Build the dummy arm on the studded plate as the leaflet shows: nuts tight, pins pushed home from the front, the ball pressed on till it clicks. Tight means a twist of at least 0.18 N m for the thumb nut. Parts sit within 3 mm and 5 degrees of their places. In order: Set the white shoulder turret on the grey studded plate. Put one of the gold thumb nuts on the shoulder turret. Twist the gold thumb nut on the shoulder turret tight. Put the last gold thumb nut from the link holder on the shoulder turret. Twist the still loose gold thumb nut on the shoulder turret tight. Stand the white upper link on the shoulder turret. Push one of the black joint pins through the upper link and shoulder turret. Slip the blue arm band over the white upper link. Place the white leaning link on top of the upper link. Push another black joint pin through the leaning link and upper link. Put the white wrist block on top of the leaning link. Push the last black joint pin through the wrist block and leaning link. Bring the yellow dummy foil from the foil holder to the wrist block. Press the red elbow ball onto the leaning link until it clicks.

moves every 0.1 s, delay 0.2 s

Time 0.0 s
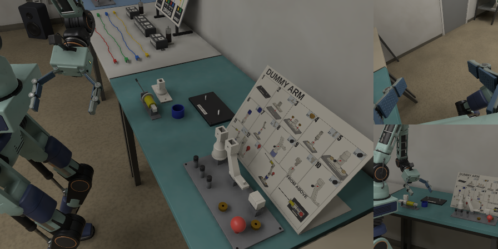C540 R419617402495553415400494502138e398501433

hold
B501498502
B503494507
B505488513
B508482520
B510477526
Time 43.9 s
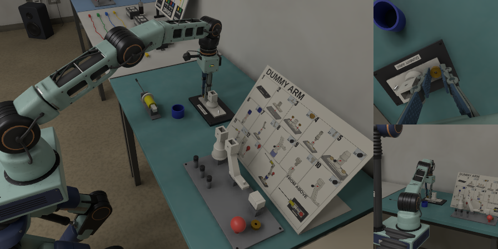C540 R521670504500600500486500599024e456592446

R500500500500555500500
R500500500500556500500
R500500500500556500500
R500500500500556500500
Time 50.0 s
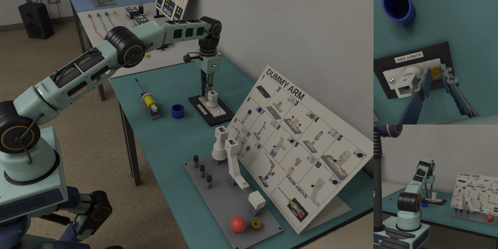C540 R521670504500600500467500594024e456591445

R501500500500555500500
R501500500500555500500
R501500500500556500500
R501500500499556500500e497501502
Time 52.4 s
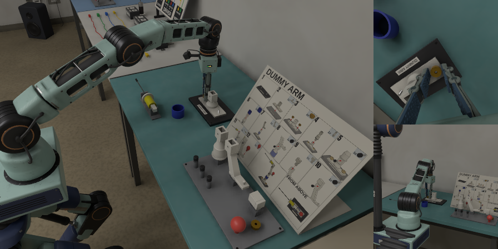C540 R521670504500600500482500598030e456591445

R500500500499444500500
R500500500500445500500
R500500500500445500500
R500500500500445500500
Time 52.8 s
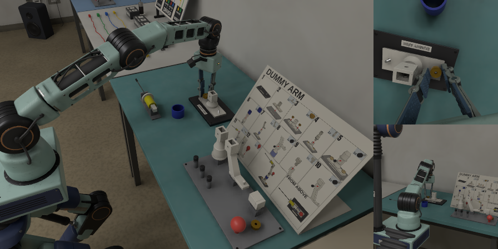C540 R521671504500600500415500553030e457593444

R500500500500445500500
R500500500500445500500
R500500500500444500500
R500500500500444500500
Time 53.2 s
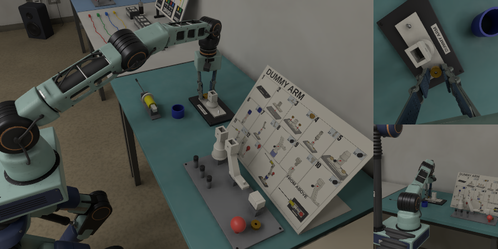C540 R521670504500600500404500473030e459593442

R500500500500444500500
R500500500500446500500
R500500500500445500500
R500500500500445500500
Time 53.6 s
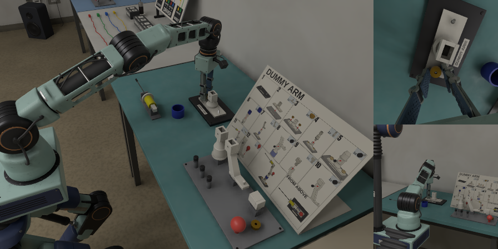C540 R521670504500600500455500411030e460594441

R500500501500449500500
R500500500500468500500
R500500500500489500500
hold
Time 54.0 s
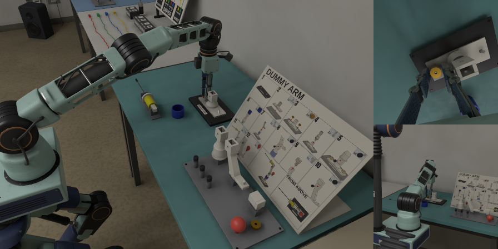C540 R521670504500600500534500406030e461595440

R500500500500500500500
hold
R500500500500504500485
R500500500500522500500
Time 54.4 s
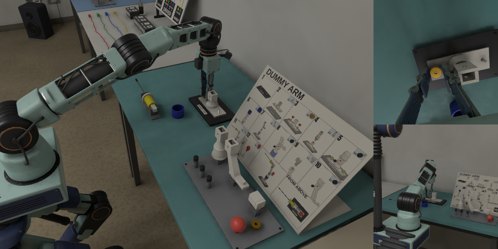C540 R521670504500600500543500410030e461595440

R500500500500542500500e500499499
R500500500500551500500
R500500500500553500500
R500500500500553500500
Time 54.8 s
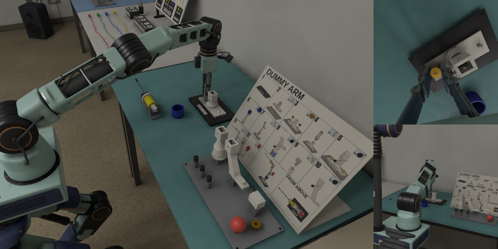C540 R521670504500600500502500400024e461595440

R500500500500553500500
R500500500500554500500
R500500500499554500500
R500500500499553500500
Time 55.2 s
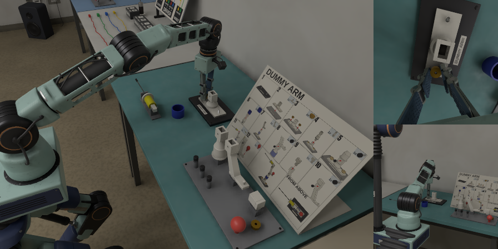C540 R521671504500600501430500429024e460594441

R500499500500553500490
R500499500500553500500
R500499500500554500500
R500499500500553500500
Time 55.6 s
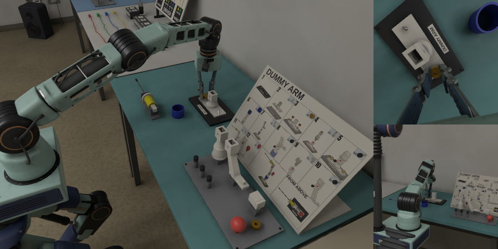C540 R521671504500600500400500501023e459593443

R500499500500553500500
R500499500500553500500
R500499500500554500500
R500499500500554500500
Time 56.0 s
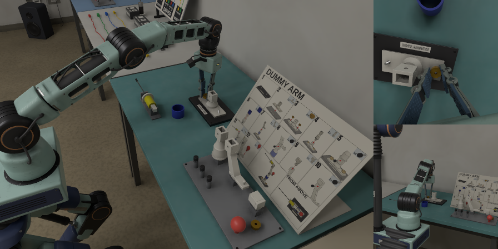C540 R521671504500600500430500572023e457592444

R500499500500554500500
R501499500500553500500
R501499500500554500500e499501501
R500499500500555500500
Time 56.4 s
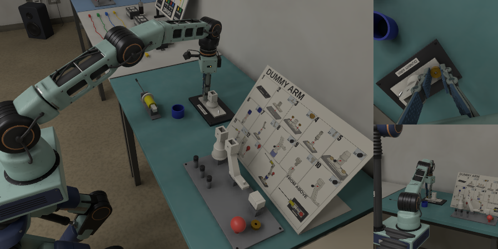C540 R521671504500600500503500600023e456591446

R500499500500556500500
R500499500500556500490
R500499500500551500500
R500499500500532499500
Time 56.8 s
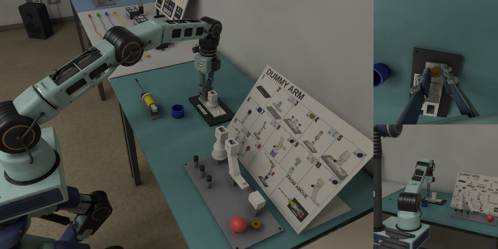C540 R521671504500600500574500568025e455592447

R500499501500513499500
hold
hold
hold
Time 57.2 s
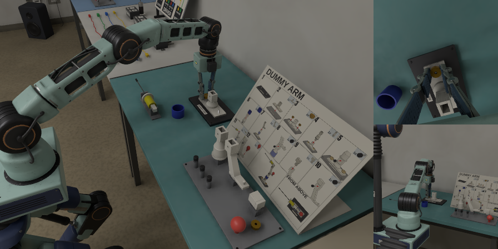C540 R521671504500600500593500535024e454591448

hold
R500499500500523500500
R500499500500545500500
R501499500500552500500
R501499500500549500500
R501499500500531500500
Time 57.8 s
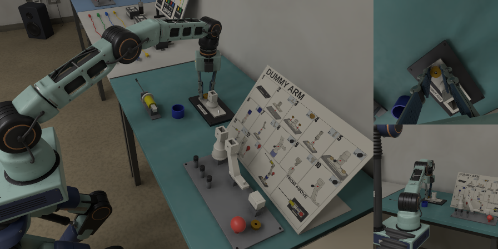C540 R521671504500600500600500494024e453591449

R500499499500512500500
hold
hold
hold
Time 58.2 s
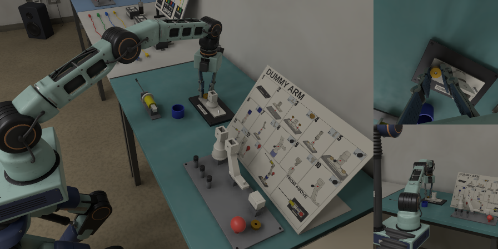C540 R521671504500600500591501459024e453592450

hold
R500499500500501499514
R500499500500501499508
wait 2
R500501500
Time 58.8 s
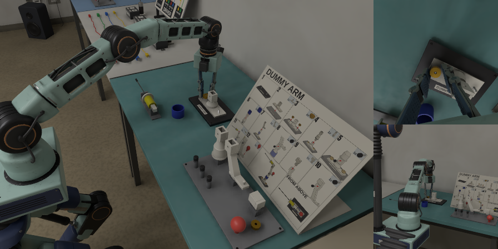C540 R521670504500600500591500458032e452591450

hold
hold
R500494500
R499487500
R499475498500499501500
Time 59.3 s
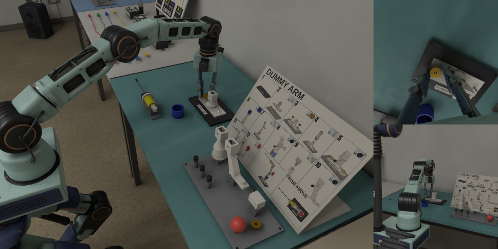C540 R521670504500600500591500458032e452591450

R497466495500497501508
R493461488500495500500
R488459480500492500500
R486461472500489500500
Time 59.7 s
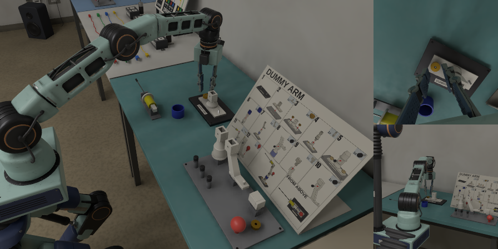C540 R521661503500600500592500460032e452588449

R486464465500487501500
R488468460499484501500
R490472457499481500500
R493476455499478500500
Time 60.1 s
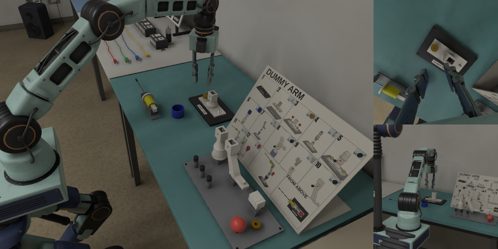C540 R515644492500600501597500474040e444568440

R495478451499476501500e489474466
R497483450500476501500
R499486448500475501500
R501488449499474501500
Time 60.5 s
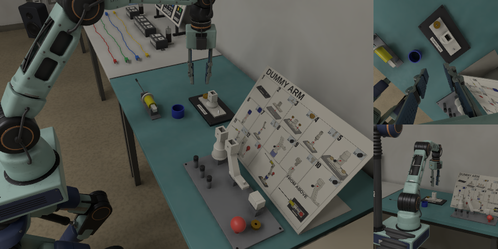C540 R512633472500600500600500506040e437554426

R503491449499474500500
R503493448499474500500
R504495448499473501500
R506497448499473501500
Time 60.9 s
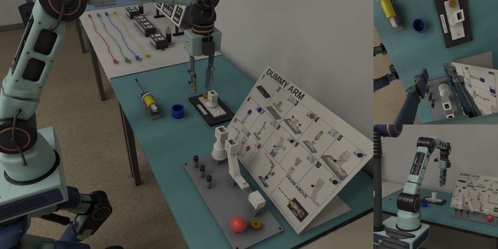C540 R512628450500600501590499543040e433547413

R507499449500473500500
R507501450500473500500
R509502450499473500500
R510505449499472500500
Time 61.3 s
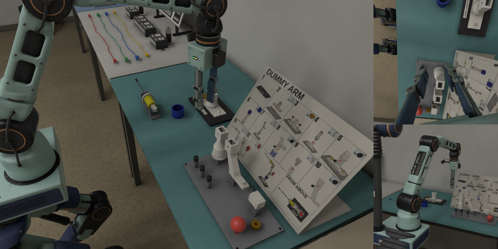C540 R515627427500600501566499575040e431544404

R510506450499472500500
R511508450499472500500
R513510451500473500500
R514513452500473500500
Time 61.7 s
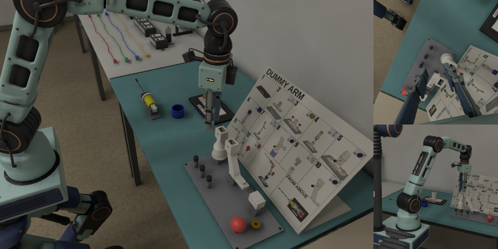C540 R519628405500600500530500595040e433544396

R515515453499473500500
R516518455499473499500
R518521455499474499500
R519524459500475500500e521521475
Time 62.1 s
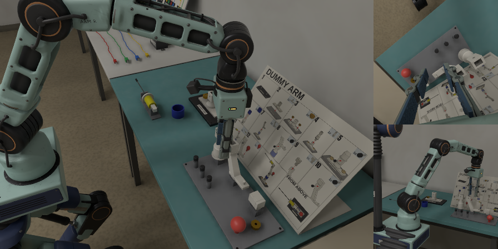C540 R525633385500600501490499599040e439548388

R521528463500476500500
R523533467500479499500
R524535474499482499500
R524538481499484499500
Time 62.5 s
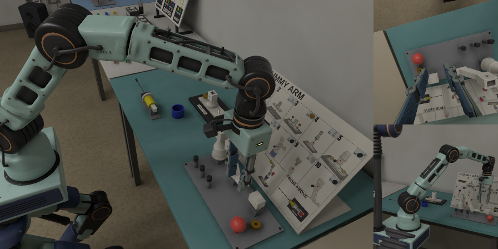C540 R533644366499600501453499588040e448557377

R522537487499488499500
R517528492500492499500
R512518496500495499500
R505508499
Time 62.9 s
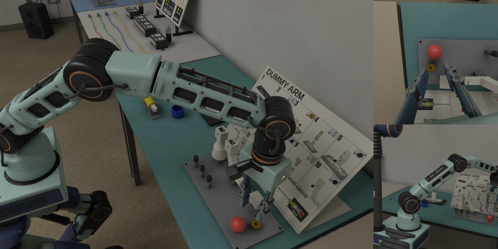C540 R543660357499600500434499575040e459571371

hold
hold
hold
R500506500
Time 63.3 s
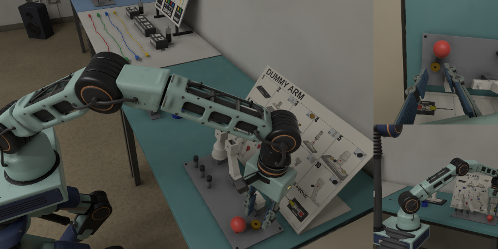C540 R546665356500600501431500572040e462575370

R500512500
R501517499
R501518499
R500514499
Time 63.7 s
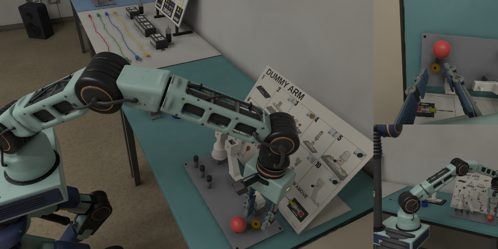C540 R546667356500600500431500572040e462576370

R500509500
hold
hold
hold
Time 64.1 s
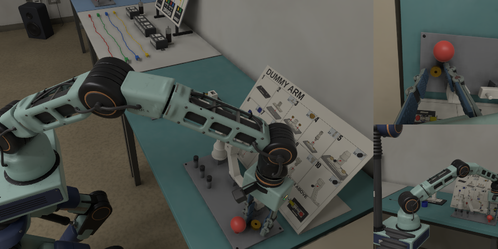C540 R546673356500600500431500572040e463578370

R500500500500500500475
hold
hold
hold
hold
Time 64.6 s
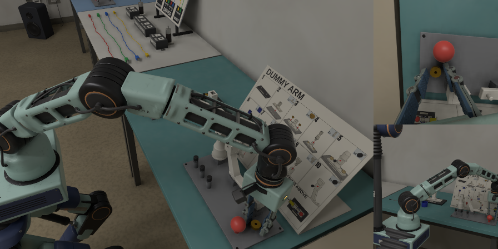C540 R546674356500600500431500572033e463578370

hold
hold
hold
R500495500
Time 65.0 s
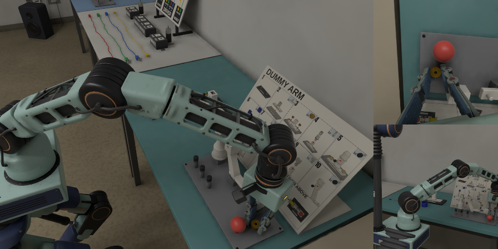C540 R546674356500600500431500572024e463578370

R499489500
R495477501500498500500
R490468503500495500500
R484460507500491500500
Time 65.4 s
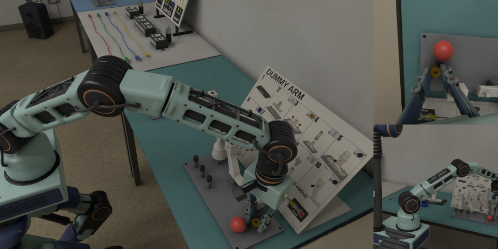C540 R546670356500600500430500572024e463577370

R478458512500488500500
R476457519500483501500
R476460525500479501500
R478466533500474501500
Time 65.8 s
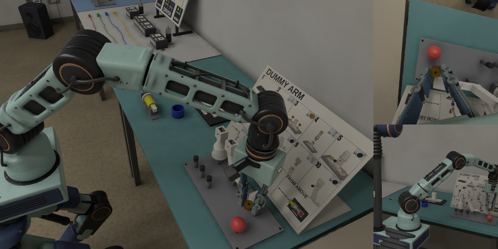C540 R538653360501600500420501561024e454565371

R480470539500471501500
R483476544500469501500
R485481547500468501500
R486485549500468501500
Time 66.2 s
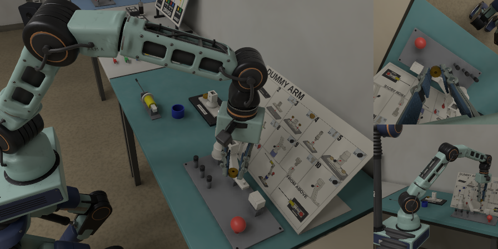C540 R529639375501600500403501524024e443553376

R488487551500467501500
R491491552500467500500e497496508
R493495552501467500500
R493498553501466501500
